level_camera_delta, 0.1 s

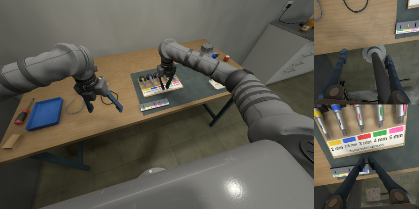R 52 520 529, 0 100 2, 95 -1 30, 10. L -239 435 297, 0 100 0, 100 0 1, 124. Camera 596, 0 80 60, 100 0 0

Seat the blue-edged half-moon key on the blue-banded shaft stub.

R511522442498501500500 L500500500500500500500
